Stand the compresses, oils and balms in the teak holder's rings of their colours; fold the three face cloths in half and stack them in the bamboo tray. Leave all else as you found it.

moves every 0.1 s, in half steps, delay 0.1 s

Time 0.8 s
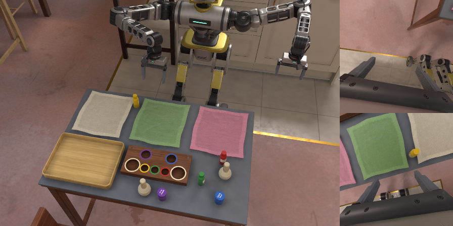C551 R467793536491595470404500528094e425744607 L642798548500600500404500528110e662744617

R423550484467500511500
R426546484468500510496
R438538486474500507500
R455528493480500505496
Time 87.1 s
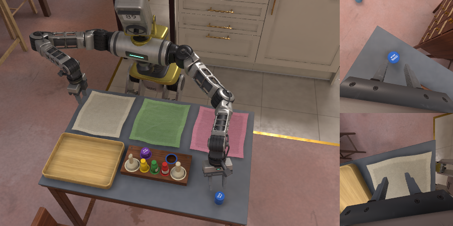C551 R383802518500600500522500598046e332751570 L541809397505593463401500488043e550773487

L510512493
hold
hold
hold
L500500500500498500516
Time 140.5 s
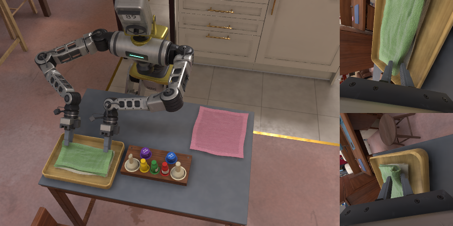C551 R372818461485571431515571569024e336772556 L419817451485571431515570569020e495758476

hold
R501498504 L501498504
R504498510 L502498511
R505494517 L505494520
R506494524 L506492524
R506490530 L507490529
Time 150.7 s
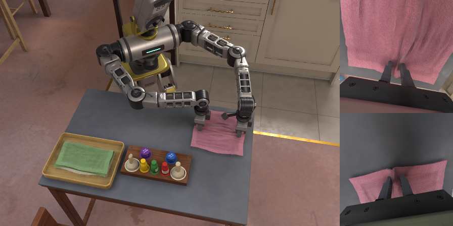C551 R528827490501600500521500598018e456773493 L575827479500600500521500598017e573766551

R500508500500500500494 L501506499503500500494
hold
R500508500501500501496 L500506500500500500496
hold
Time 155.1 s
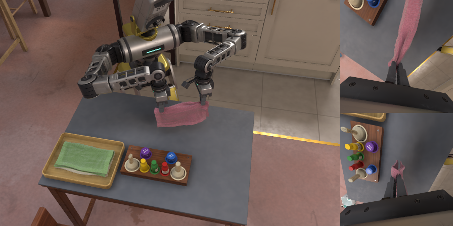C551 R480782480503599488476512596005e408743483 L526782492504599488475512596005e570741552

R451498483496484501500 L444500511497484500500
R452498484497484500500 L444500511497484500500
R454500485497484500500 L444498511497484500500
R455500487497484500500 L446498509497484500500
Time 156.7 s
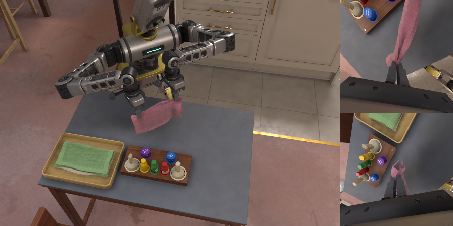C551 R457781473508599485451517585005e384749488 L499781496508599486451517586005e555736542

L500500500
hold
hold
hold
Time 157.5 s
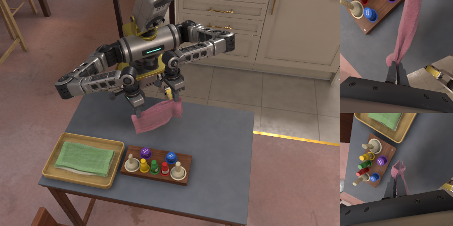C551 R457781473508599485451517585005e384749488 L499782496508599486451517586005e555736542

hold
hold
hold
B500500496
B501500487
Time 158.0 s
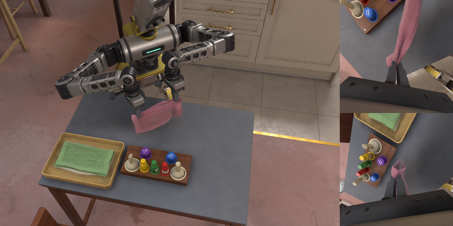C551 R457781473508599485451517585005e384749488 L499782496508599486451517585005e555736541

B502500475
B503500464
R497500500 B504500453
L497500500 B505500444
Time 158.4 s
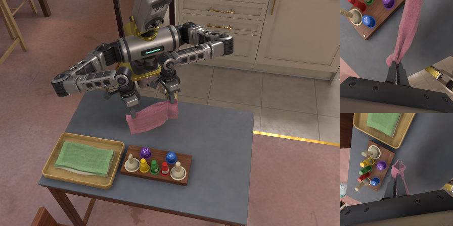C551 R448781473507599484458517589005e375749496 L491782493507599485458517589005e550736531

B505500436
R497500500500502500500 B505499430
L500500500500502500500 B506499425
B506500423
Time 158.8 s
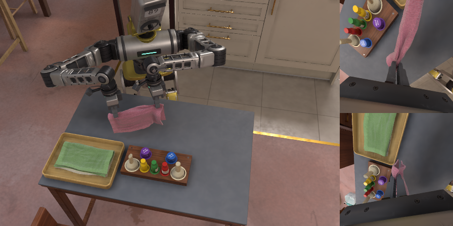C551 R426781476504599483477517596005e358749513 L472782486504599484476517596005e537736511

B506500422
B506499423
B506499426
B506500432
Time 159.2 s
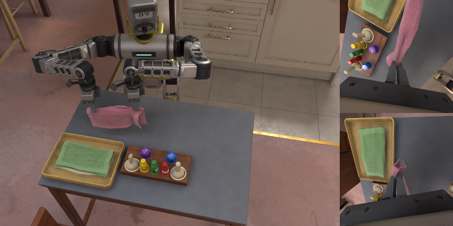C551 R398781486499599483503517598005e344749537 L446782484500599484502516599005e518736493

B505500438
B504500446
R500500500 B503500455
R501500499 B503500466
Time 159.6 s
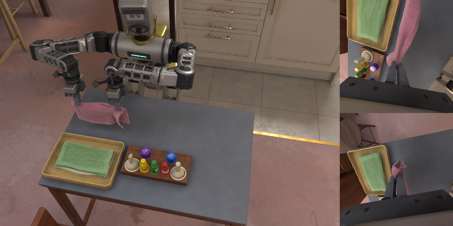C551 R384781495497599483518517597005e338749555 L431782486497599484517516597005e502736483

L503500500 B502500477
R501500499 B501500489
L503500500
hold
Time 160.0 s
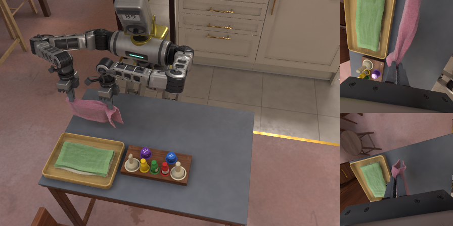C551 R379781499496599483523517596005e337749560 L425782487496599484523517596005e498736481

hold
hold
R500500500
hold
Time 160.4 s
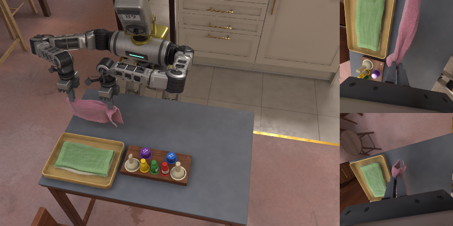C551 R379781498496599483523517596005e337749559 L426782487496599484523516596005e498736481

hold
hold
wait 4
R499498496499500501500 L499498496497500500500
R498496489496500501500 L498496489496500501500
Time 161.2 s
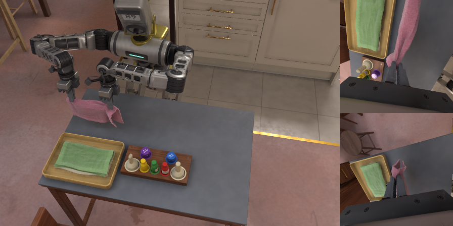C551 R379781498496598483523517596005e337749559 L426782487496599484523517596005e498736481

R497494479493500501500 L498494480493500501500
R495494472491500502500 L497492473491500502500
R493492463489498502500 L496490466489500502500
R492490456486498502500 L495488459484498504500
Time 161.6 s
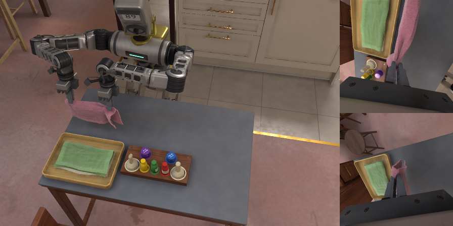C551 R379780493494597478522523595005e337749557 L425780482495598478522522595005e498735481

R489488447481498504500 L492488450481498504500
R488488440480498505500 L491488443480498505500
R487492436480500505500 L491490437479498506500
R487494433480500505500 L490492436479500503500
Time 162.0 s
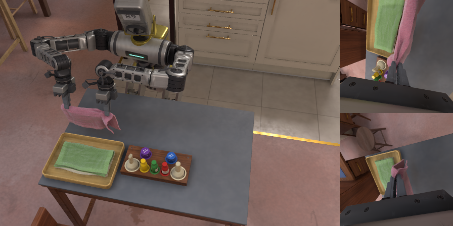C551 R377777481493594466520535591005e339749554 L423778471492594466520535591005e499735482

R486496434480500505500 L488496434480500505500e499496501
R484500433480500505500 L486500434480500505500
R484502433480500505500 L486500434480500505500
R484502433480500505500 L486502434481500504500
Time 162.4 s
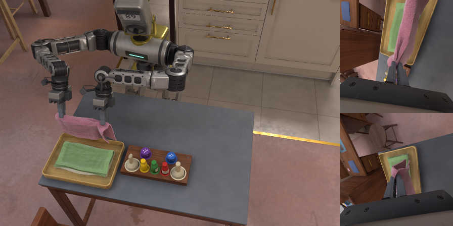C551 R374777467490588453519548586005e341750550 L420777457489587452519549585005e498735481

R484502436480500505500 L486502434481500504500
R485504437480500505500 L486504434481500504500
R485506437480500505500 L485508437480500505500
R487508439481500504500 L488510440481500504500e493508498
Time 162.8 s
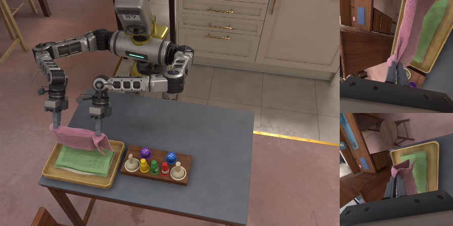C551 R371778453487580441517560578005e343753545 L417778443487580441517560578005e496738481

R486514447486500502500 L489514447484500504500
R488516454489500502500 L490516454489500502500
R489516461491502502500 L492518461493500501500
R493514469493502501500 L493516469494500503500
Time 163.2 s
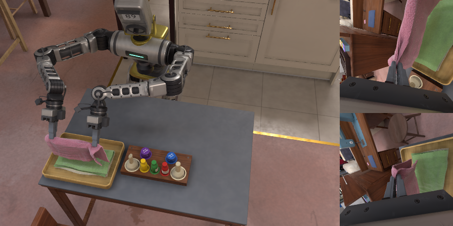C551 R368781442486574434515568572005e346756541 L415781432486573434516568572005e494740480

R494514476 L495516474496500501500
R495514480496500501500 L495514480496500501500
R496508484 L498510486
R496504490 L498506491
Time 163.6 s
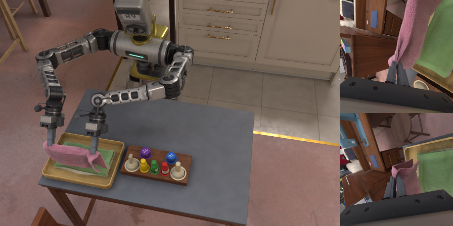C551 R367784436485571431515570570005e347757539 L414784426485571431515570569005e493743480

R499502496 L499502496
hold
hold
hold
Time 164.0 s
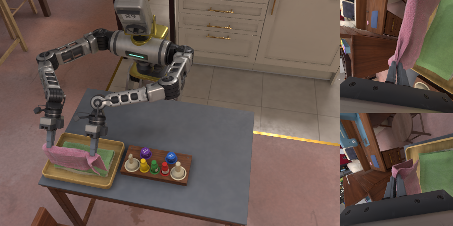C551 R367784436485571431515570569005e347758539 L414784425485571431515570569005e492743480

hold
hold
L501500499
hold
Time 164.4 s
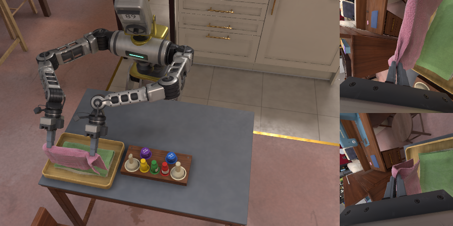C551 R367784436485571431515570569005e347758539 L414784425485571431515570569005e492743480

hold
hold
hold
hold
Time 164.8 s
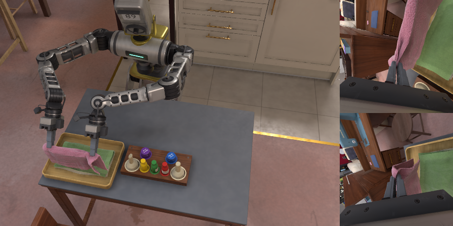C551 R367784436485571431515570569005e347758539 L414784425485571431515570569005e492743480

R499506501 L501506501
R500512503499500501500 L501512504
R500522506 L501520504497500500500
R500526508e493504510 L503526506
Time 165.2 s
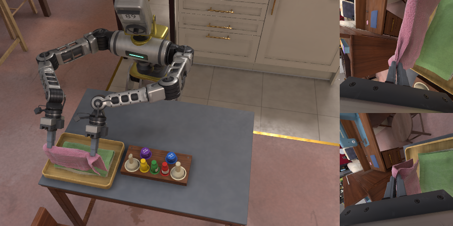C551 R367786436485571431515571569005e347759540 L414786426485571431515571569005e493744479

R500530511 L502530511e501504499
R501528513 L504530513500498500500e501504499
R502528517 L504526516
R502528520 L506528519
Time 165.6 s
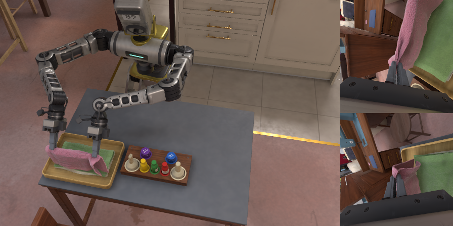C551 R367793439485571431515571569005e345760542 L414793429485570431515571569005e493746479

R503526521 L506524521
R505524523 L505524523
R503524524 L505524523
R503524524 L506524524
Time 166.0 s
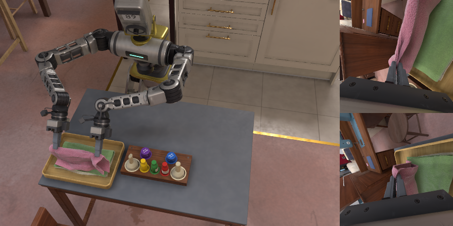C551 R368798443485571431515571569005e342763546 L415798433485570431515571569005e495748478

R506524524 L506524524
R506522524 L506524524
R503522524 L506522524
R503522524 L506522524
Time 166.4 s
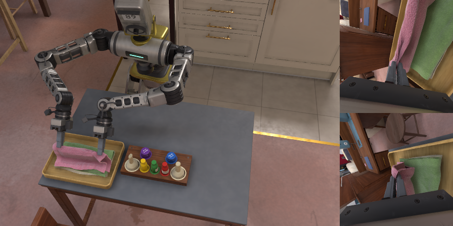C551 R370803449485571431515571569005e340765549 L417803439485570431515571569005e495750478

R505524526 L506522524
R505522526 L506522524
R505522526 L506524524
R505522523 L506524524e497502500
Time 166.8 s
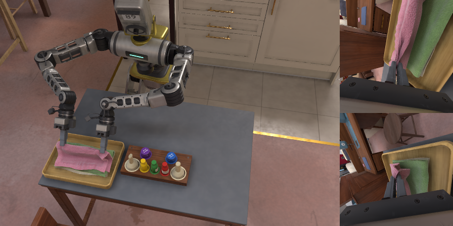C551 R371808455485571431515571569005e338767553 L418808444485570431515571569005e496752477

R505524523 L506522524
R503522524 L506520524
R505522523 L506520521
R504516519 L505518517
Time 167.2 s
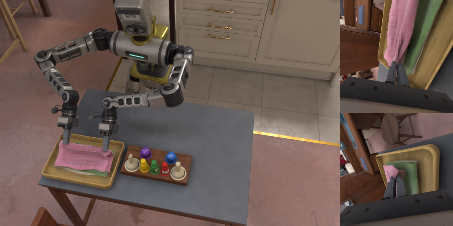C551 R372812459485571431515571569005e337769556 L419812449485570431515571569005e495753477

R501512513 L504514513
R501510510 L502508509
L501504504
hold
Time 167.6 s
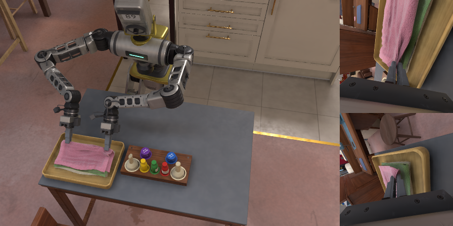C551 R372815462485571431515571569005e337770557 L419815452485570431515571569005e495754477

hold
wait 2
R500500500500500500516 L500500500500500500515
hold
hold
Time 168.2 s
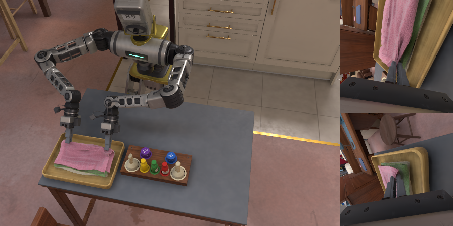C551 R372815462485571431515571569021e337770557 L419815452485571431515571569020e495754477

hold
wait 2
R501498504 L503498506
R502496511 L504496513
R503494521 L503494521
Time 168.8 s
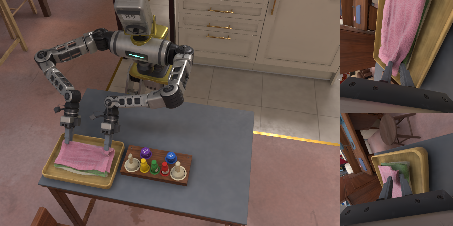C551 R372815463485571431515571569021e336770558 L420815452485570431515571569020e495753477

R506492527 L503492527
R509488533 L506488533501500499500
R509484536503500500500 L509482536504500499500
R507478534507500499500 L507476534509500498500
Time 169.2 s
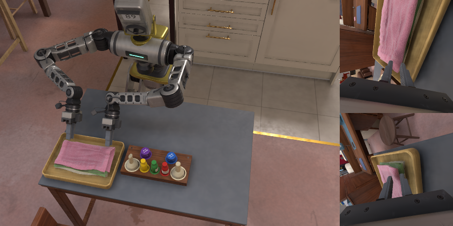C551 R374812470485571431515570570021e335769562 L421812460485571432515570570020e495752477

R506472530513500496500 L506472530511500498500
R506468527516500496500 L506468527514500498500
R506466527516500496500 L506466527516500496500e508476503
R506464527514500498500 L506466527516500496500e507474505
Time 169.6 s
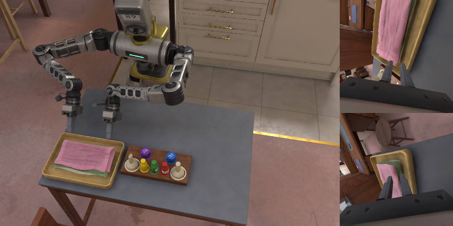C551 R375807476487577438516564575021e334765563 L422806465486577438516564576020e497748478

R505466526514500498500 L506466527513500496500
R506472521511500498500 L505472523511500498500
R504480516509500498500 L504480516509500498500
R502490509 L501490507
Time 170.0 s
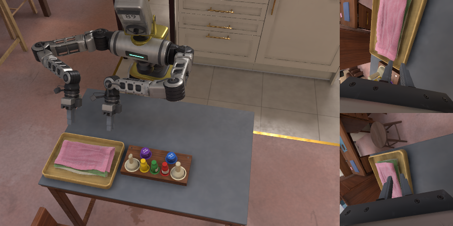C551 R376800481488583445517556581021e334761563 L423800471488583446518556581020e498744478

R500496503
L500500500
hold
R500500500501500499540 L503500500501500501540
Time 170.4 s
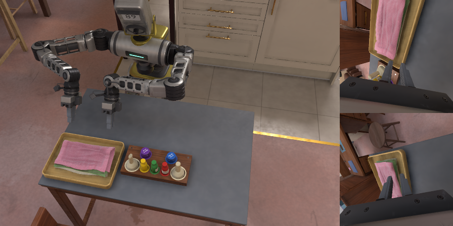C551 R376799481488583446518555582021e334761563 L424799471489584446518555582020e498744479

R503500506504500499540 L508498506504500499540
R505496514507500499540 L517496512507500499540
R510494526510500499540 L529494520511500498540
R517492536514500498532 L540492526516500496540
